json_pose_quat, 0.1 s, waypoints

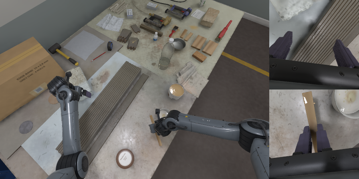R 385 -131 71, 21 6 -98, 27 -96 0, 17. L 548 326 207, 19 -13 -97, -8 -99 12, 94. Base. Head 0 64. Camera 222 0 950, 44 0 -90, 0 -100 0
{"right": {"position": [0.385, -0.131, 0.071], "rotation": [0.014, -0.984, -0.137, -0.110], "gripper": 0.017}, "left": {"position": [0.548, 0.326, 0.207], "rotation": [0.063, 0.992, -0.036, 0.099], "gripper": 0.094}, "base": [0.000, 0.000, 0.000], "head": [0.000, 1.116]}

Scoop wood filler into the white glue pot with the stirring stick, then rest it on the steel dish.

{"right": {"position": [0.376, -0.124, 0.033], "rotation": [0.015, -0.984, -0.137, -0.111], "gripper": 0.000}, "head": [0.018, 1.115]}
